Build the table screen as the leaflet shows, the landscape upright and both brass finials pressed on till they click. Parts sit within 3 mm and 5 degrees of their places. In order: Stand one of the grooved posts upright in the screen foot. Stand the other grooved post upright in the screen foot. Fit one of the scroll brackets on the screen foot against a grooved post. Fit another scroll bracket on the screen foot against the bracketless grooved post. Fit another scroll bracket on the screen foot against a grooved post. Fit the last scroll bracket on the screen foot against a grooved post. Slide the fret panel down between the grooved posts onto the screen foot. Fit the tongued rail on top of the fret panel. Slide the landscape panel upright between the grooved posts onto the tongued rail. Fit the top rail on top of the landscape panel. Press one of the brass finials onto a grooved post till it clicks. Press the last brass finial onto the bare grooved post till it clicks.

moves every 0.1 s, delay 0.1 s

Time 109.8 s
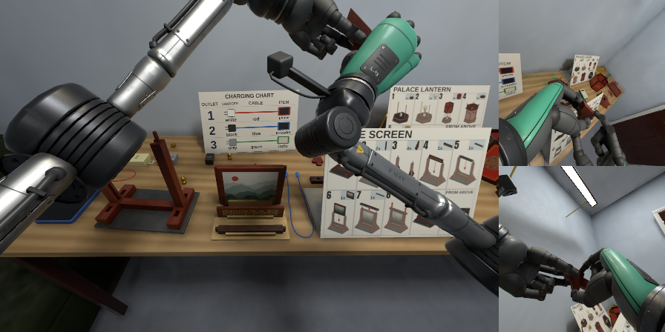C540 R552511343533510594556418489026t515517624i515572625m506545562r490542556l478542551e593567277 L549508348578538451456478413011t515469625i524444626m506443626r490460566l479460559e452528294 E500530

L500499499t500498500i499504499m500501499
Lt501492498i499508498m500504497r500500499
Lt501486495i498511496m500508495r500500497l500500497
Lt502481493i497512495m500510495
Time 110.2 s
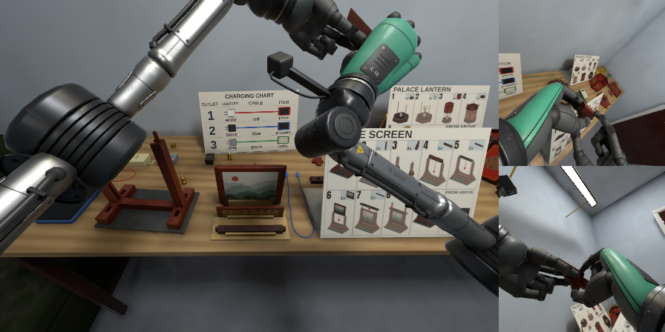C540 R552511343533510594556418489026t515517624i515572625m506545562r490542556l478542551e593567277 L549508348578538451456478413009t515468625i524445626m506444625r490460566l479460559e452528294 E500530

Lr500500497
Lr500500497l501499498
Ll501499498
Lr500500497l501499498
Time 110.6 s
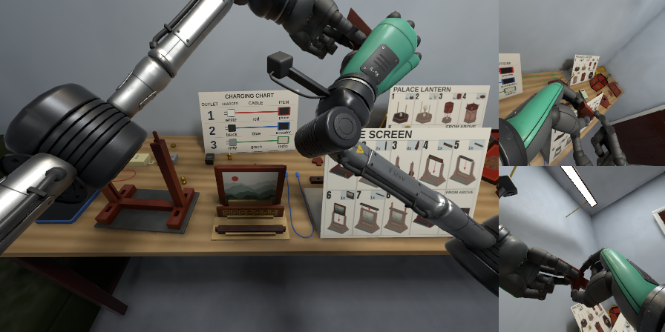C540 R552511343533510594556418488026t515517624i515572625m506545562r490542556l478542551e593567277 L550508347578538451456478413007t515467624i523445626m507445625r490460561l479460555e452528294 E500530

Lr500499497l500500498
R500500500t502513498i501488497r500501500
Rt500504499i500496499r500501500 L499499499r500499497l500500498
R500500499t500499500i500501500r500499500 L498499500
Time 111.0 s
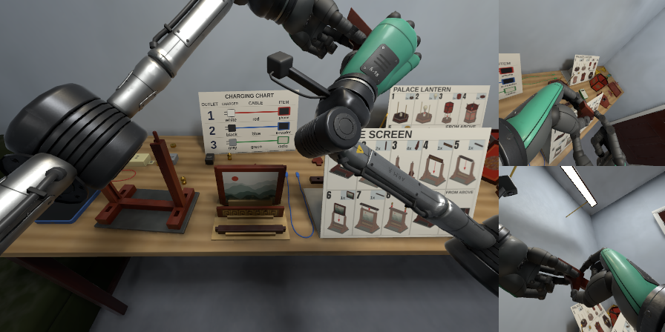C540 R552511343533510594556418489027t516517624i515572625m506545562r490543556l478542551e593567277 L549507347578539451456478413007t515467624i523445626m507445625r490459558l479459553e452528294 E500530

R499500498t499499500i500501500r500499500 L498499500500501500500
R499499496t499498500i500502500 L496498501i498511496r500499499l500499499
R496498489t499498500i500502500e496504500 L493497503501501500500
R497496481499500501500t500495500i500507500m500499502r500500501l500499501e496505500 L489496504502502501500
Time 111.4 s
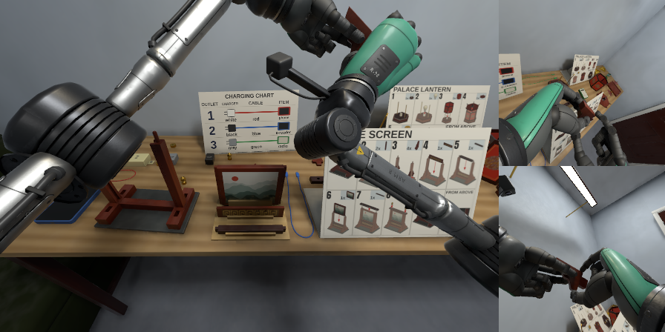C540 R550511339533510594557418489031t515514624i515575625m506545562r490542556l478542551e593568277 L547507348577539450455479413007t515467624i524446626m507445625r490458557l478458551e452528294 E500530

R510490478494497504500t500490500i500512500m500499505r500498503l500499504 L481498503504505501500
R526484479490494507500t500490500i500512500m500499506r500499506l500499503 L474502503507508502500
R538483487488493509500t500494500i500508500m500500506l501499505 L467506503510511503500
R544484495487492510500m500500506r500500503l501499504 L464507502511513503500
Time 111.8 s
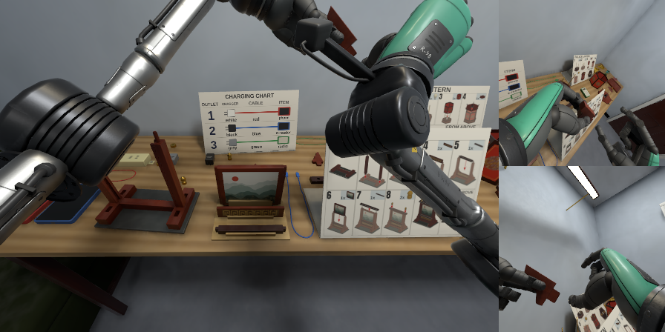C540 R560506333525525594564423503046t515505624i515587625m506544568r490540561l478540555e597568274 L537508349571546446446485417007t515467624i524446626m507445625r490458556l478458551e449527294 E500530

R546487500486492510500m500500505r500500502l501499504e519495486 L462510502512514504500
R547491501487492510500r500500502e517496486 L462512501512515504500
R548494501487492510500m500500502r500500502e513500487 L462514500512515503500
R548498501487492511500r500500502l500500501e508501491 L462517501512514504500
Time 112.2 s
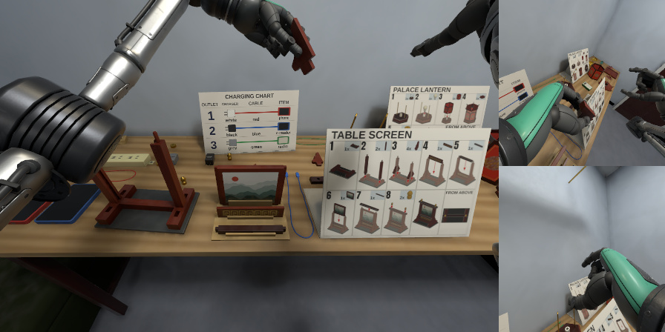C540 R580503333507546589573437526047t515504624i515588625m506544573r490540564l479539559e604567268 L520514350556559442430495428007t515467624i524446626m507445625r490458556l478458551e445527295 E500530

R548500502487493511500r500500502e506499493 L462518501512514504500
R548503503486493510500 L462520501511514504500t504482493i498510496r500499499
R548505502486492510500 L462522500511514503500
R548509502487492510500 L462524500512514504500
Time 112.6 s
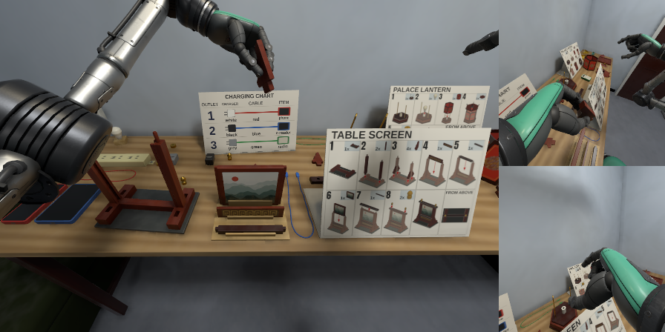C540 R599506334488563577577457547047t515504624i515588625m506544574r490540566l478539560e606566266 L503523350541572443417502444007t515467624i525446626m507445625r490457556l478458551e440528295 E500530

R548513503487493510500 L462526500512514504500
R549517503486493510500 L462528500512514504500
R549521502486493510500 L463532500512514504500
R547524502487493510500 L464535500511513504500
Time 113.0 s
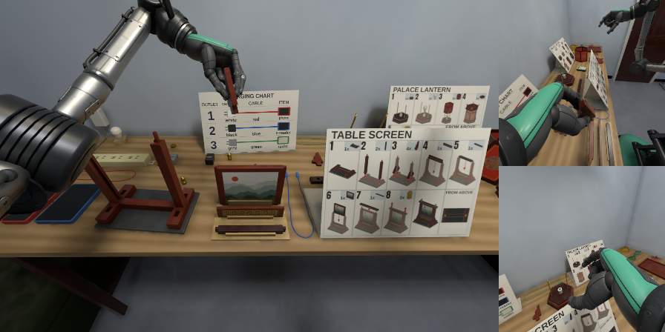C540 R619514334469573560576481562047t515504624i515588625m506544574r490540566l478539560e609564264 L486536351525583451407506463007t515467624i525446626m507445625r490457556l478458551e433533294 E500530

R540524503489494509500e510492491 L465538500510513503500e480515497
R533521502491495507500e511492490 L467540499510512503500
R524516501493497504500e508493493 L469541499509511503500
R516510501495498503500e504495496 L471543499509510503500
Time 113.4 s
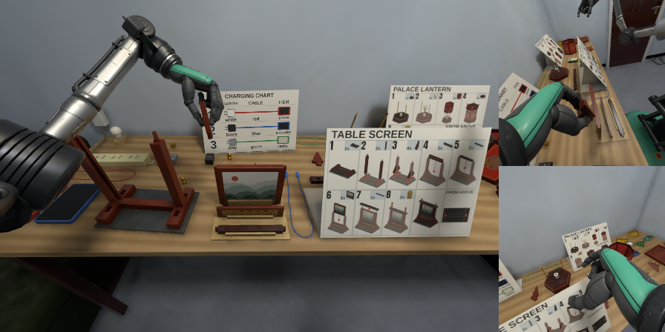C540 R633523335456577547571498570047t515504624i515588625m506544574r490540566l478539560e613560261 L471553351513591460402506481007t515467624i525446626m507445625r490457556l478458551e425540292 E500530

R508505500 L473545500508510503500
L475546500508509502500
R500500500 L477546499507509502500
L477546499507508502500
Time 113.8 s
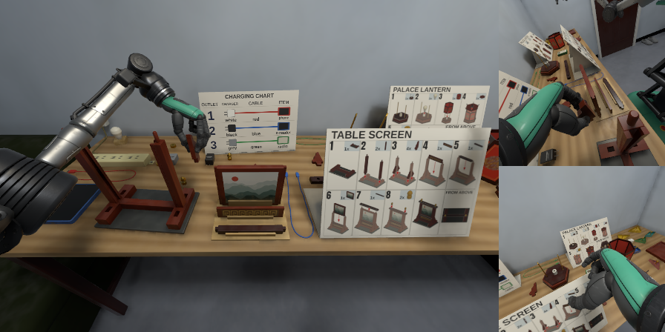C540 R635525335454577545571501571047t515504624i515588625m506544574r490540566l478539560e614559261 L460573351505595469400504495007t516467624i525446626m507445625r490457556l478458551e419549289 E500530

L477547498507508502500
L478546496507508502500
L484536493505506502500
L490525490503503501500
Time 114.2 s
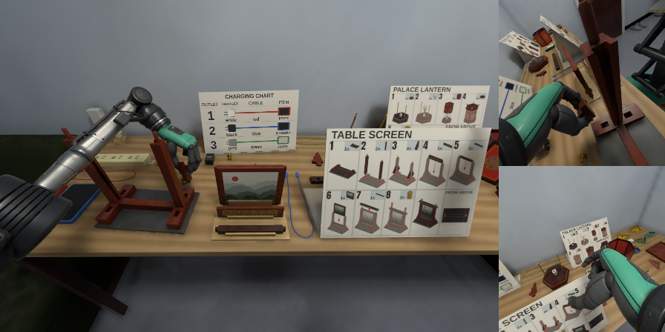C540 R635525335454577545571501571047t515504624i515588625m506544574r490540566l478539560e614559261 L451592350499598478400501507007t516467624i525446626m507445625r490457556l478458551e414557285 E500530

L495514491
L498506493e491503494
L500502496
hold
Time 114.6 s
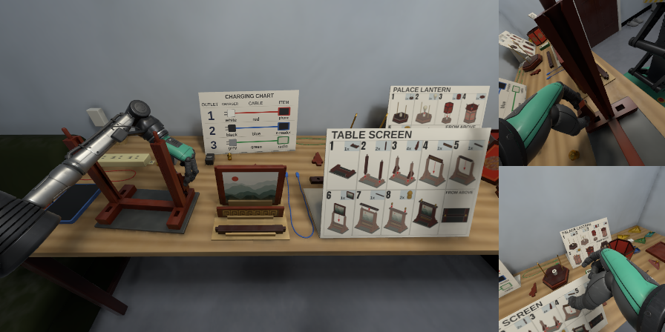C540 R635525335455577545571501571047t515504624i515588625m506544574r490540566l478539560e614559261 L450596347499598479400501508007t516467624i525446626m507445625r490457556l478458551e410560282 E500530

hold
hold
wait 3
L500500498500500501500
L499501496500499501500
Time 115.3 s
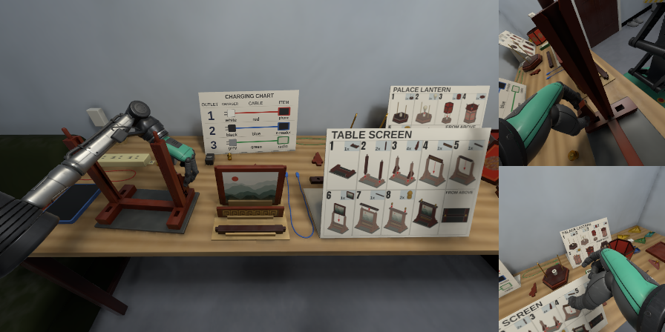C540 R635525335455577545571501571047t515504624i515588625m506544574r490540566l478539560e614559261 L450596347499598479400500507007t516467624i525446626m507445625r490457556l478458551e409560282 E500530

L498502495499497501500
L498502495499497501500
L499502495499497501500
L499502496
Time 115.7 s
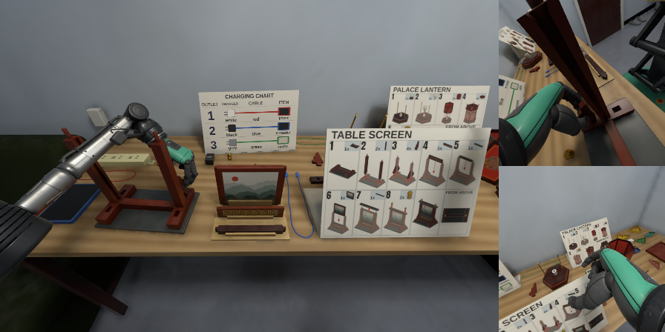C540 R635525335455577545571501571047t515504624i515588625m506544574r490540566l478539560e614559261 L449597345498597478400499503007t516467624i525446626m507445625r490457556l478458551e407561280 E500530

L499502497499498500500
L499502498t504482494m498509496
hold
L500502500
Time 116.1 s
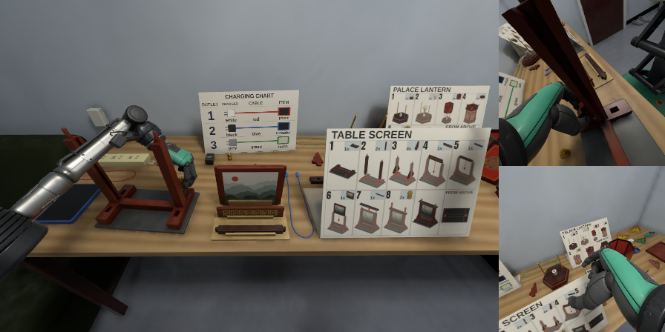C540 R635525335455577545571501571047t515504624i515588625m506544574r490540566l478539560e614559261 L449598344498597477400499502007t516467624i525446626m506445625r490457556l478458551e406562279 E500530

L500504500
L500505499m500507496
L500506499
L500499500
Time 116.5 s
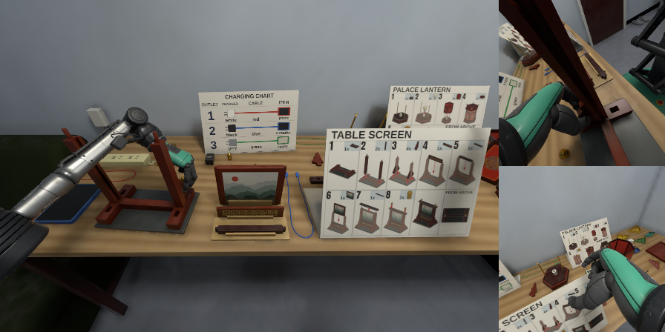C539 R635525335455577545571501571047t515504624i515588625m506544574r490540566l478539560e613559261 L449600344498597477400499502007t517467624i525446626m507445624r490457556l478458551e406563279 E500530

hold
hold
hold
hold
